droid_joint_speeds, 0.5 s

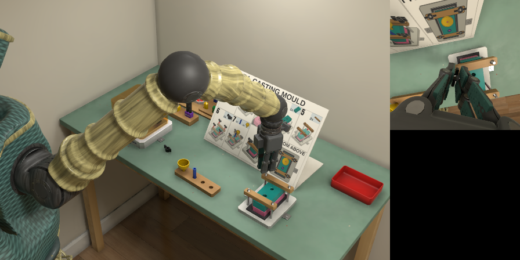R joints 169 40 -25 106 -39 -50 -148, 559 -662 123, 1 0 -100, -67 -74 0, 13. Torso joints 536. Base. Camera -669 -1052 1230, 70 38 -60, 47 -88 0

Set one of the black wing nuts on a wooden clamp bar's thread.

[-0.04, 0.02, 0.00, 0.00, -0.02, 0.04, 0.01, 1.00, 0.000, 0.000, 0.000, 0.000]
